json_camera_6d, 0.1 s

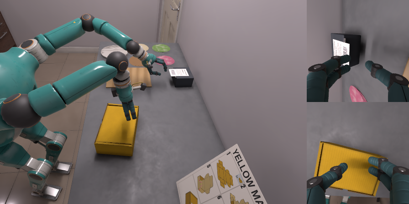R -97 41 762, 9 72 68, 25 65 -72, 41, tips 0 -30 145, 12 29 146, -12 29 146. L 51 -190 1131, 69 45 57, -71 57 41, 29, tips 0 24 145, 12 -23 146, -12 -23 147. Base. Camera 1537, 8 -72 -69
{"right": {"position": [-0.097, 0.041, 0.762], "rotation": [0.964, -0.236, 0.124, 0.251, 0.648, -0.719], "gripper": 0.041, "thumb": [0.000, -0.030, 0.145], "index": [0.012, 0.029, 0.146], "middle": [-0.012, 0.029, 0.146]}, "left": {"position": [0.051, -0.190, 1.131], "rotation": [0.138, 0.689, -0.711, -0.711, 0.569, 0.414], "gripper": 0.029, "thumb": [0.000, 0.024, 0.145], "index": [0.012, -0.023, 0.146], "middle": [-0.012, -0.023, 0.147]}, "base": [0.000, 0.000, 0.000]}

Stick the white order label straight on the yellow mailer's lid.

{"right": {"position": [-0.075, 0.043, 0.758], "rotation": [0.994, -0.107, -0.029, 0.051, 0.678, -0.733], "gripper": 0.042, "thumb": [0.000, -0.030, 0.145], "index": [0.012, 0.029, 0.146], "middle": [-0.012, 0.029, 0.146]}, "left": {"position": [0.067, -0.184, 1.144], "rotation": [0.128, 0.698, -0.705, -0.696, 0.569, 0.437], "gripper": 0.029, "thumb": [0.000, 0.024, 0.145], "index": [0.012, -0.022, 0.146], "middle": [-0.012, -0.023, 0.147]}, "base": [0.000, 0.000, 0.000]}
